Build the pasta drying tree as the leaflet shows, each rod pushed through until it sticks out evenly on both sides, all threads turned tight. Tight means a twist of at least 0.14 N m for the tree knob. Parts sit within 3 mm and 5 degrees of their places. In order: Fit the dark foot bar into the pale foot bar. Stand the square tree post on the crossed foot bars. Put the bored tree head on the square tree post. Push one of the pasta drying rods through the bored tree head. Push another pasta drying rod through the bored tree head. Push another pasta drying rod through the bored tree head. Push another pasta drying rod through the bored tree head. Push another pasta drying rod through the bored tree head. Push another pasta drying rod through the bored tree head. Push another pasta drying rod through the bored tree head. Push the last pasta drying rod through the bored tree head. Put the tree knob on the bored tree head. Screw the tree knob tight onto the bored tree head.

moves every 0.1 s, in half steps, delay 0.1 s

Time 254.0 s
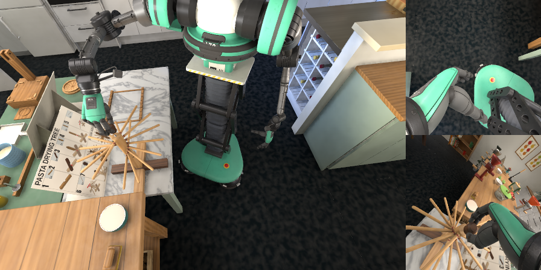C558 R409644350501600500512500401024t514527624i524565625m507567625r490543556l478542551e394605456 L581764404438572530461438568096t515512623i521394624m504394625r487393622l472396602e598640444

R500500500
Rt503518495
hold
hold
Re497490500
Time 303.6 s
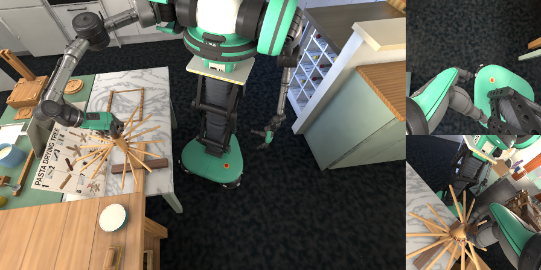C558 R408650349499600500595501533022t515529623i524563624m506568625r490540559l479541553e400588415 L581765404438572530461438568096t515512623i521394624m504394625r487393622l472396602e598640444

R501502502499606498500t502525491i498491497m500484494l500501498
R503502500499606498500t502526490i498490497r499501499e466490602
R502502499499608498500
R502502499499606498500i499491497r500501499
R500502500498602501500
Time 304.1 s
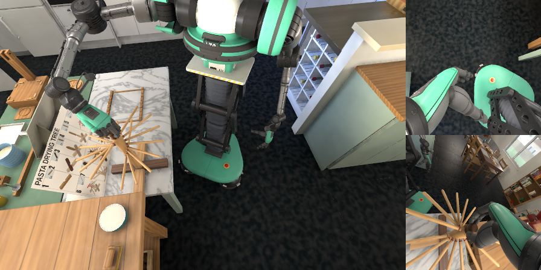C558 R409650349500600501582500443022t515529623i523563624m506569625r490541557l478542551e391586438 L581765404438572530461438568096t515512623i521394624m504394625r487393622l472396602e598640444

R502502499498596501500t502524491r500501499
R502502499497588500500
R502502499497582500500t502523492i498493498m499485495r499501499e497490531
R502502499500580500500
R502502499500580500500
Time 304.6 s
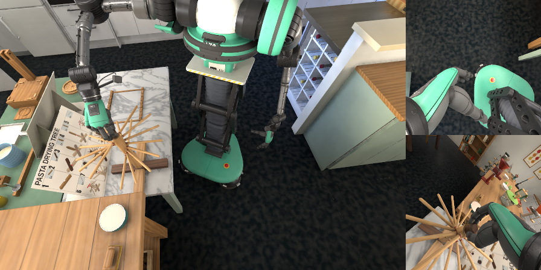C558 R409650349500600500516500401022t515529623i523563624m506569625r490543556l478542551e390584453 L581764404438572530461438568096t515512623i521394624m504394625r487393622l472396602e598640444

R499502498500584500500t502521493e501514489 Le498500501
R499502498500594500500
R499502498498600501500m501486495
R499500498498588501500
R499500498500568500500
